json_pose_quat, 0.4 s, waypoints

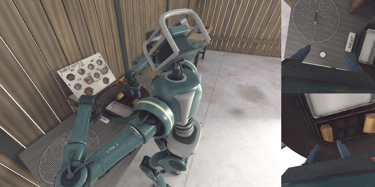R 365 -109 231, -1 -18 -98, 100 -2 0, 57. L 390 304 300, 30 0 -95, -1 -100 0, 110. Base. Camera -122 529 856, 45 -65 -61, -85 -52 -7
{"right": {"position": [0.365, -0.109, 0.231], "rotation": [0.064, 0.712, 0.696, -0.066], "gripper": 0.057}, "left": {"position": [0.390, 0.304, 0.300], "rotation": [0.001, -0.988, 0.004, -0.153], "gripper": 0.110}, "base": [0.000, 0.000, 0.000]}

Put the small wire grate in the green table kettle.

{"right": {"position": [0.383, -0.256, 0.286], "rotation": [0.089, 0.768, 0.630, 0.070]}}
